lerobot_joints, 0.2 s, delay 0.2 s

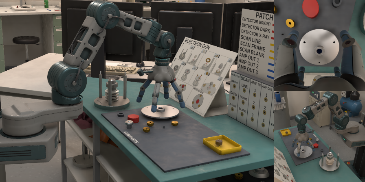R joints -20 -2 25 94 0 60 -39, 594 215 66, -1 0 -100, 48 88 0, 160, tips 0 -94 157, 93 0 157, 0 93 157, -94 0 157. Torso joints 586. Base. Camera 217 -1446 625, 16 94 -29, 99 -16 2
{"j1.pos": -20.3, "j2.pos": -2.1, "j3.pos": 25.5, "j4.pos": 94.3, "j5.pos": -0.5, "j6.pos": 60.4, "j7.pos": -38.9, "grip.pos": 100, "thumb_x.pos": 0.0, "thumb_y.pos": -93.5, "thumb_z.pos": 157.5, "index_x.pos": 93.4, "index_y.pos": 0.0, "index_z.pos": 157.5, "middle_x.pos": 0.0, "middle_y.pos": 93.3, "middle_z.pos": 157.4, "ring_x.pos": -93.6, "ring_y.pos": 0.0, "ring_z.pos": 157.4, "t1.pos": 585.6, "forward.pos": 0.0, "left.pos": 0.0, "turn_left.pos": 0.0}

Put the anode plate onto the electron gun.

{"j1.pos": -20.2, "j2.pos": -2.4, "j3.pos": 28.6, "j4.pos": 97.6, "j5.pos": 0.0, "j6.pos": 53.8, "j7.pos": -39.0, "grip.pos": 100, "thumb_x.pos": 0.0, "thumb_y.pos": -93.7, "thumb_z.pos": 157.4, "index_x.pos": 93.9, "index_y.pos": 0.0, "index_z.pos": 157.3, "middle_x.pos": 0.0, "middle_y.pos": 93.0, "middle_z.pos": 157.7, "ring_x.pos": -94.0, "ring_y.pos": 0.0, "ring_z.pos": 157.2, "t1.pos": 585.7, "forward.pos": -0.1, "left.pos": 0.0, "turn_left.pos": 0.0}
